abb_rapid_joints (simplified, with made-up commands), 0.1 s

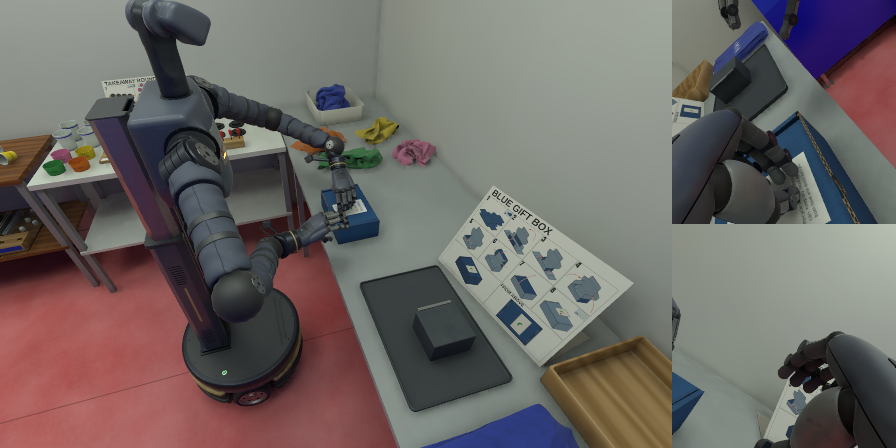R joints 35 72 -99 133 -72 -67 121, 408 -202 171, 77 21 -60, 59 12 80, 60, tips 15 9 124, 21 84 125, 4 84 125, -12 84 122, -27 87 109. L joints 53 30 -73 90 95 -51 -52, 477 -9 94, 0 -20 -98, 5 98 -20, 7, tips 13 -36 124, 21 -58 126, 4 -59 126, -12 -59 121, -28 -61 109. Torso joints 742. Base. Camera 216 -945 867, 19 73 -66, 96 -27 -2
T_ROB_R: MoveAbsJ [35.2,71.7,-99.1,133.0,-71.8,-67.4,121.4], v10, fine, tool0;
T_ROB_R: g_MoveTo 59.5;
T_ROB_R: Set_thumb [14.7,9.4,124.1];
T_ROB_R: Set_index [20.8,83.8,125.1];
T_ROB_R: Set_middle [4.3,83.9,125.2];
T_ROB_R: Set_ring [-12.1,84.4,122.0];
T_ROB_R: Set_little [-27.2,86.5,109.3];
T_ROB_L: MoveAbsJ [53.1,30.5,-72.6,89.8,94.7,-50.7,-51.7], v10, fine, tool0;
T_ROB_L: g_MoveTo 7.0;
T_ROB_L: Set_thumb [13.2,-36.4,123.9];
T_ROB_L: Set_index [20.6,-58.2,125.8];
T_ROB_L: Set_middle [4.4,-58.6,125.7];
T_ROB_L: Set_ring [-12.3,-59.0,121.4];
T_ROB_L: Set_little [-27.6,-61.0,109.1];
Set_torso [741.8];
Set_base [0.0,0.0,0.0];

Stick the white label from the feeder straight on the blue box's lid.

T_ROB_R: MoveAbsJ [35.3,71.8,-99.1,133.0,-71.7,-67.2,121.4], v10, fine, tool0;
T_ROB_R: g_MoveTo 59.8;
T_ROB_R: Set_thumb [14.7,9.2,124.1];
T_ROB_R: Set_index [20.8,84.0,125.1];
T_ROB_R: Set_middle [4.3,84.1,125.2];
T_ROB_R: Set_ring [-12.1,84.6,122.0];
T_ROB_R: Set_little [-27.2,85.7,109.3];
T_ROB_L: MoveAbsJ [52.8,30.3,-72.7,89.4,94.9,-50.8,-52.1], v60, fine, tool0;
T_ROB_L: g_MoveTo 12.1;
T_ROB_L: Set_thumb [18.3,-31.4,125.7];
T_ROB_L: Set_middle [4.4,-58.7,125.8];
T_ROB_L: Set_ring [-12.4,-59.4,121.2];
T_ROB_L: Set_little [-27.7,-60.9,109.1];
